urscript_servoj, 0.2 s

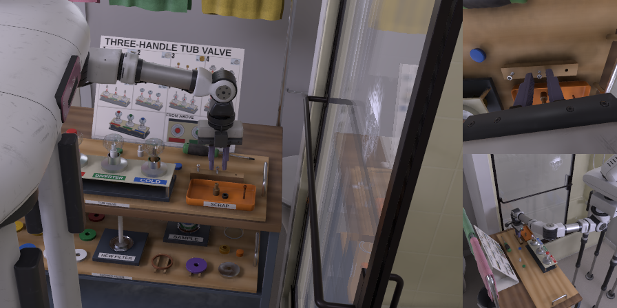R joints 11 95 100 82 83 80 -91, 612 -459 900, 0 0 -100, 0 -100 0, 22. Torso joints 671. Base. Camera -644 -339 1700, 85 -10 -52, -8 -99 7
servoj([0.1898, 1.6639, 1.7531, 1.4241, 1.4492, 1.4032, -1.5949])
rq_move(204)
set_torso([0.671])
set_base([0.000, 0.000, 0.0000])

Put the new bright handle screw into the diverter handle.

servoj([0.1875, 1.6641, 1.7530, 1.4257, 1.4492, 1.4031, -1.5940])
rq_move(213)
